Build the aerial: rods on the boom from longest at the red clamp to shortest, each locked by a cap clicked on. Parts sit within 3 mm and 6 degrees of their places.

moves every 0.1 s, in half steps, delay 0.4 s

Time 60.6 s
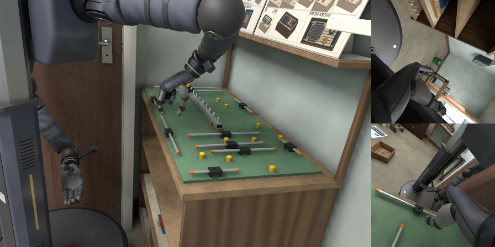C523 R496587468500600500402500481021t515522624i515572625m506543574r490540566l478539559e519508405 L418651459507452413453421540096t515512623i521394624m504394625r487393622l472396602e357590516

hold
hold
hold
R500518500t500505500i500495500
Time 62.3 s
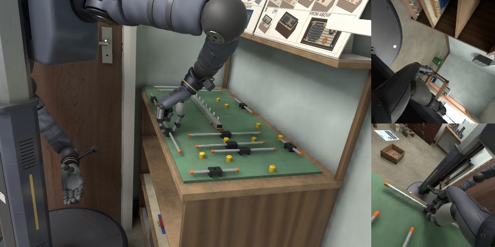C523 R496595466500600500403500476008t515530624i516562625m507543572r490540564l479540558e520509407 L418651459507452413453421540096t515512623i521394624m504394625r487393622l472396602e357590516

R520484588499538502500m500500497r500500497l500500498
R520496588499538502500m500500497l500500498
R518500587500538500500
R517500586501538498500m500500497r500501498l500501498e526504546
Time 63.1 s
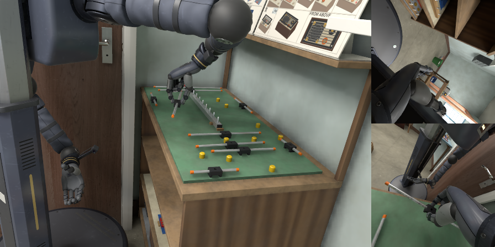C523 R502581492499600499401500517007t515531624i516562625m507543566r490540559l479540553e527512419 L418651459507452413453421540096t515512623i521394624m504394625r487393622l472396602e357590516

R517500586503538500500
R520500586501538498500m500501500r499501499
R518500587501538498500e513500551
R518500587501538498500e511494553
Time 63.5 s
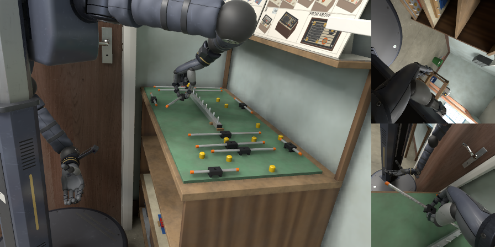C523 R507581514499600499412500547008t515531624i516562625m507544563r490541557l478542551e531513430 L418651459507452413453421540096t515512623i521394624m504394625r487393622l472396602e357590516

R518498584501538498500
R518498584501538498500
R517500586501538498500
R518502587500540500500
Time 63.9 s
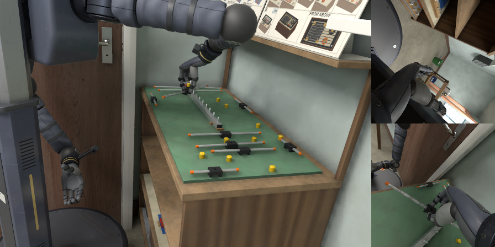C523 R511581533499600499429500570008t515531624i516562625m507545563r490542556l478542551e534513442 L418651459507452413453421540096t515512623i521394624m504394625r487393622l472396602e357590516

R520502586500540500500
R518504582501536498500e496490566
R512520568501530498500
R511536550501522498500
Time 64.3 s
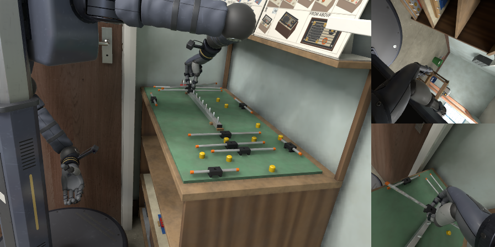C523 R515581551499600499452500588008t515531624i516562625m507545563r490542556l478542551e535514455 L418651459507452413453421540096t515512623i521394624m504394625r487393622l472396602e357590516

R507540525501512498500
R503528507
R501516498
hold
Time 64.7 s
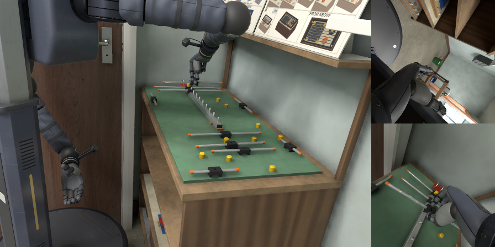C523 R518584565499600500472500596008t515531624i516562625m507545563r490542556l478542551e534514468 L418651459507452413453421540096t515512623i521394624m504394625r487393622l472396602e357590516

hold
hold
R498500499500502500500
R497500500
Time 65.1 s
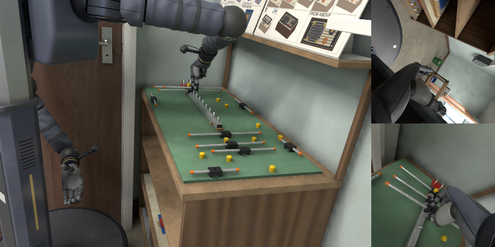C523 R518589567500600500475500597008t515531624i516562625m507545563r490542556l478542551e534516470 L418651459507452413453421540096t515512623i521394624m504394625r487393622l472396602e357590516

R497502500498502499500
R499506502
R500510500
R500510500
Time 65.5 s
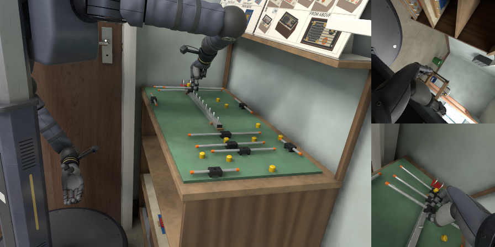C523 R518589567500600500476500597008t515531624i516562625m507545563r490542556l478542551e534516470 L418651459507452413453421540096t515512623i521394624m504394625r487393622l472396602e357590516

R498510499
R498510499
R500510500
R500510500
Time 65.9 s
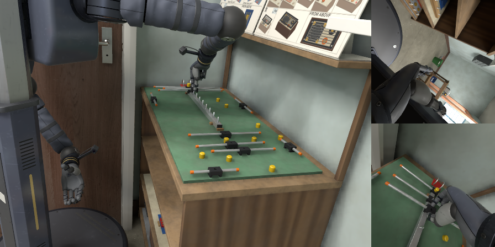C523 R518591568500600499476501597008t515531624i516562625m507545563r490542556l478542551e533516470 L418651459507452413453421540096t515512623i521394624m504394625r487393622l472396602e357590516

R500510500
R500508500
R500508500
R500510500
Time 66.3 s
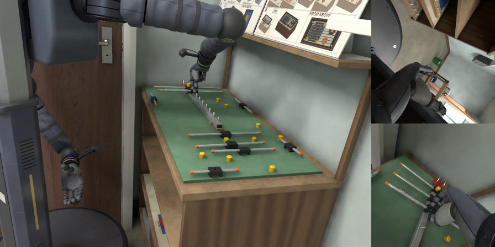C523 R518594567500600499476501597008t515531624i516562625m507545563r490542556l478542551e533517471 L418651459507452413453421540096t515512623i521394624m504394625r487393622l472396602e357590516

R500508500
hold
hold
R500500500t501508498i501492498
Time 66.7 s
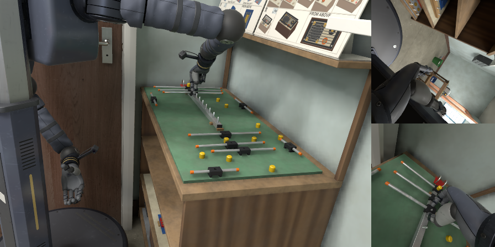C523 R518596567500600499476501597008t515531624i516562625m507545563r490542556l478542551e533518471 L418651459507452413453421540096t515512623i521394624m504394625r487393622l472396602e357590516

R500498500t500499500i500499500
Rt500498500i500501500
Ri500502500
R500494500
R500488500
R500476500
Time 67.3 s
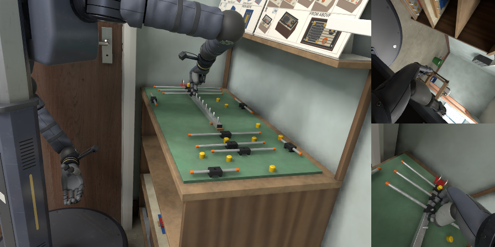C523 R518596567500600499476501597011t515528624i515563626m507545563r490542556l478542551e533518471 L418651459507452413453421540096t515512623i521394624m504394625r487393622l472396602e357590516

R501466498500502500500m500500502r500499502l500499501e504480495
R511460498500512500500m500499506r501497503l501498505e504472491
R524462498500522500500m500498507r500499506l500499503e505470486
R534474497502530501500i500501500m500497505r500499504l501499505
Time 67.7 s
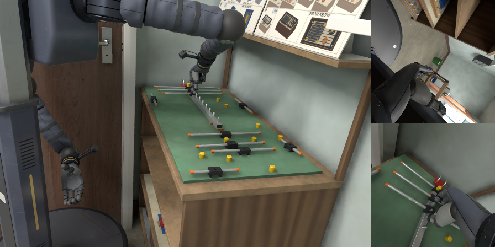C523 R518592567500600500477500597012t515528624i515565625m507545563r490542556l478542551e533517471 L418651459507452413453421540096t515512623i521394624m504394625r487393622l472396602e357590516

R540488496500534500500t500499500m499499504r500500503l501499504
R541496498500536500500r500500502
R541500498500536500500m500500502r500500502l500500502
R541502495500536500500m500500502r500500502l500500502
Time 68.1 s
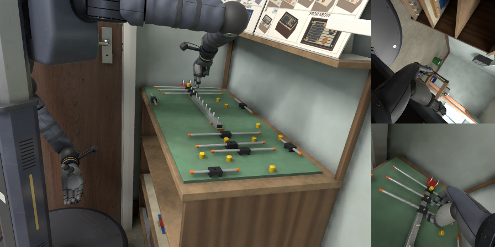C523 R523586567500600500491500600011t515528624i515565625m507543569r490540561l478540555e534512468 L418651459507452413453421540096t515512623i521394624m504394625r487393622l472396602e357591517

R541500495500536500500r500500502
R541500495500536500500m500501502r500500502
R542500496501536498500
R541502498501536498500
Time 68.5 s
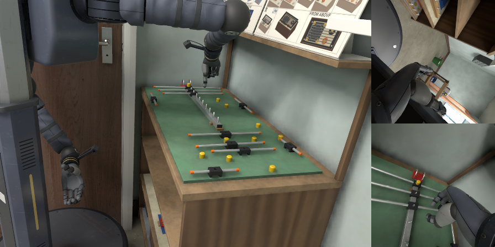C523 R533585566499600500521500598012t515528624i515566626m506542573r490540564l479539559e534511466 L418651459507452413453421540096t515512623i521394624m504394625r487393622l472396602e357590517

R540506496500536500500e499500509
R531520498498530499500
R524532498498522499500
R511536498
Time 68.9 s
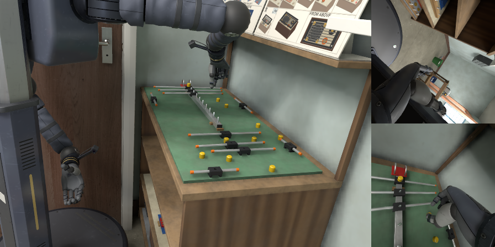C523 R542586565500600501547499588012t515528624i515566626m506543574r490540566l479539560e534512466 L418651459507452413453421540096t515512623i521394624m504394625r487393622l472396602e357590517

R503526500
R498514499500500500500
hold
hold
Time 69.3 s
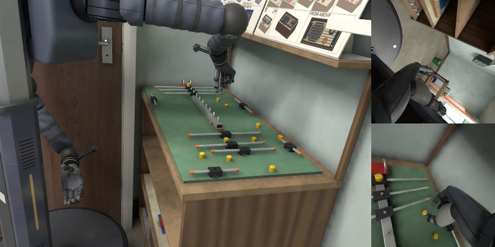C523 R546592565500600500558500581012t515528624i515566626m506543574r490540566l479539560e534515468 L418651459507452413453421540096t515512623i521394624m504394625r487393622l472396602e357590516

R498514499
R498528496
R498532496500502500500
R498526499
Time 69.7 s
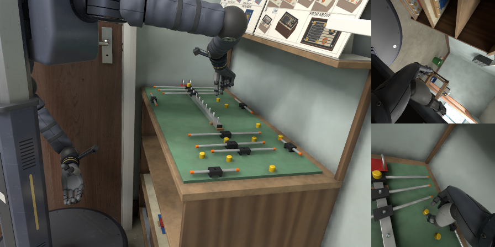C523 R546593564500600500558500581012t515528624i515566626m506543574r490540566l479539560e534516469 L418651459507452413453421540096t515512623i521394624m504394625r487393622l472396602e357590516

R499514502
R499504502
hold
hold
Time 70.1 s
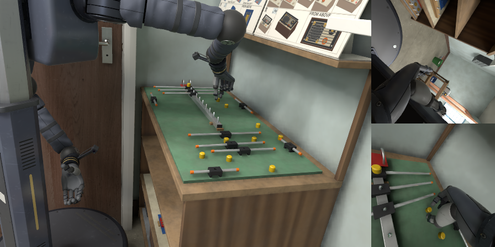C523 R546599564500600500559500581012t515528624i515566626m506543574r490540566l479539560e533519469 L418651459507452413453421540096t515512623i521394624m504394625r487393622l472396602e357590516

Rt500504500i500495500
R500500500
Rt500504500i500495500
Rt500503500i501494500
Rt500503500i501494500
Rt500501500i500498499
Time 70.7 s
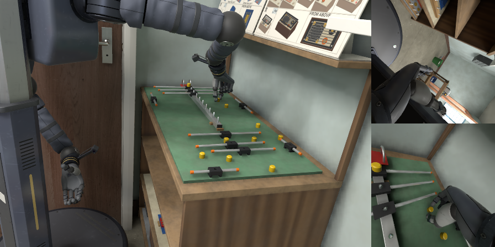C523 R546600564500600500559500581009t515529624i515564626m506543574r490540566l479539560e533519470 L418651459507452413453421540096t515512623i521394624m504394625r487393622l472396602e357590516

Rt500505498i500495497m500500499r500501499l500500499
R500502500t501510497i501491496m500500497r500500497l500500497
Rt501512497i502490497l501500497
Rt501511497m500500497r500500497
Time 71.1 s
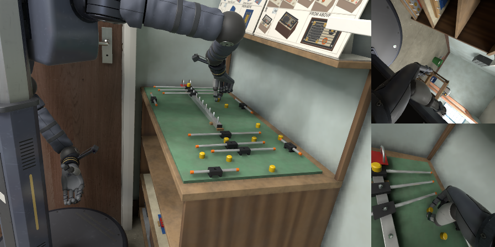C523 R546599564500600500559500581005t515531625i516559626m506543574r490540566l479539560e533519470 L418651459507452413453421540096t515512623i521394624m504394625r487393622l472396602e357590516

Rm500500497r500500497l501501498
Ri501489496m500500497l501500498
R500492500t501509497m500500497r500500497l500500498
R500476500m500500497l500500498
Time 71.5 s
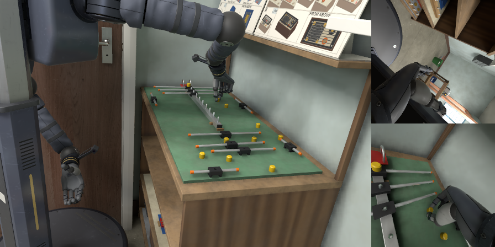C523 R546600564500600500559500581003t515533624i516559625m506543572r490540563l479539557e533519470 L418651459507452413453421540096t515512623i521394624m504394625r487393622l472396602e357590516

R493454503501498498500t501510497i502490497m500500497r500501497l500500498
R481436509500494500500e505464494
R462438519500486500500m500500497r500501498l500501498e503464507
R436460530500478500500
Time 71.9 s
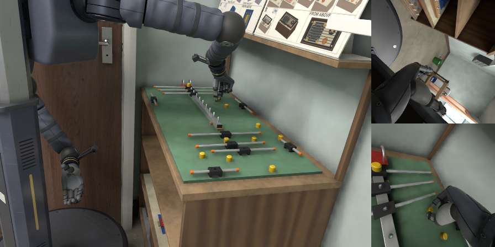C523 R546598564500600500559500581004t516532624i516558625m507544567r490540560l479540554e533518469 L418651459507452413453421540096t515512623i521394624m504394625r487393622l472396602e357590516

R419482538500472500500
R414494541499470502500m500501499r499501499l500501499
R416502538499472502500
R423508535500476500500e489500539
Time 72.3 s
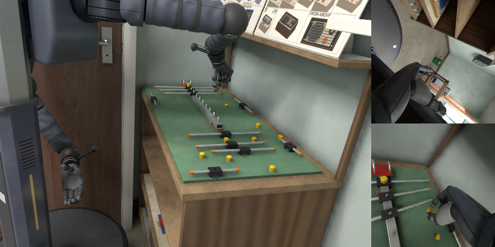C523 R540587567500600501553499585004t516533624i516559625m507544564r490541557l479540552e534513470 L418651459507452412453421539096t515512623i521394624m504394625r487393622l472396602e357591517

R444512526500482500500r500502499
R471516513500490500500
R489516505
hold
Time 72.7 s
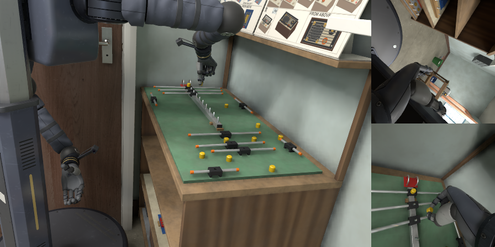C523 R520586576500600500532500595004t516533624i516559625m507545563r490542556l478542551e532513479 L418651459507452413453421540096t515512623i521394624m504394625r487393622l472396602e357591517

hold
hold
hold
hold
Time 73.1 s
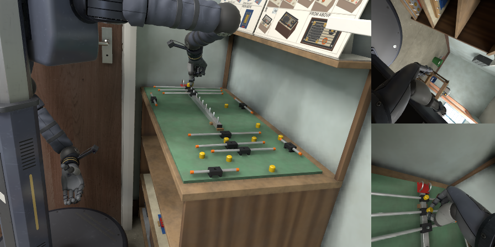C523 R516589578500600500527500596004t516533624i516559625m507545563r490543556l478542551e531514481 L418651459507452413453421540096t515512623i521394624m504394625r487393622l472396602e356591517

R502502501
R502506501
R500508500
R500508500
R500510500
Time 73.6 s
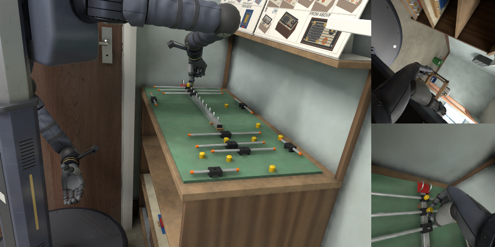C523 R516589578500600500527500596004t516533624i516559625m507545563r490543556l478542551e531514481 L418651459507452413453421540096t515512623i521394624m504394625r487393622l472396602e356591517

R500510500
R500508500
hold
hold
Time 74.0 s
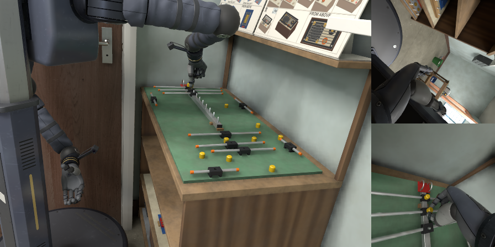C523 R516591578500600500527500596004t516533624i516559625m507545563r490543556l478542551e530516482 L418651459507452413453421540096t515512623i521394624m504394625r487393622l472396602e356591517

hold
Rt501505499i500495499
R500498500t500499500i500499500
Rt500498500i500501500
R500498500t500497500i500503500
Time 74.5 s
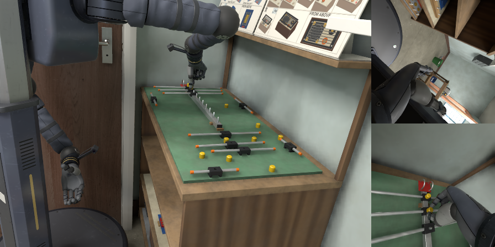C523 R516592578500600500528500596004t516533624i516559625m507545563r490543556l478542551e530516482 L418651459507452413453421540096t515512623i521394624m504394625r487393622l472396602e356591517

R500496500t500497500i500504500
R500490500
R498484499t500499500i500503500m500500502r500498504l501498502
R499480494i499502500m500499507l501497503
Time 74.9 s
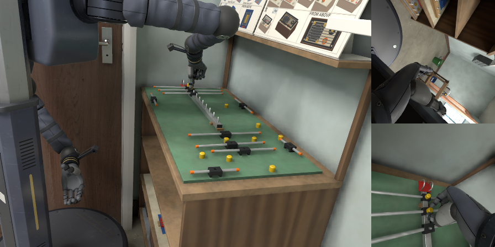C523 R516592579500600500527500596008t515530624i516560626m507545563r490543556l478542551e530516482 L418651459507452413453421540096t515512623i521394624m504394625r487393622l472396602e356591517

R497484480i499502500m500498508r500498507l500498505
R495492469m500500504r500500504
R496500475m500500502r500500502l501500503
R498504486500498500500m499500502r500500502l501500502
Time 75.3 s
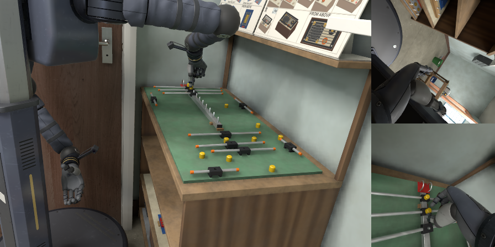C523 R516589578500600500528500596011t515528624i516565626m507544566r490542559l479540553e531515481 L418651459507452413453421540096t515512623i521394624m504394625r487393622l472396602e356591517

R498514496
R500524500m500500502r500500502l500500502
R500534500m500500502r500500502e496514509
R500550497e495518511
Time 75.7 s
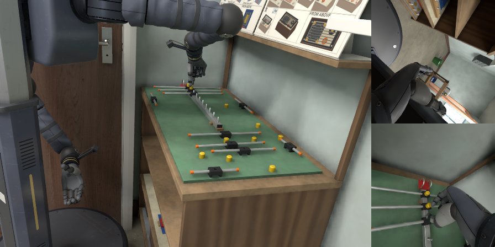C523 R515588573500600500527500596012t515528624i515566626m507543571r490541563l479539557e532514476 L418651458507452412453421540096t515512623i521394624m504394625r487393622l472396602e356591517

R500550493i499504501r500499501
Ri499507502m500501501
Ri499508502
Ri499509503
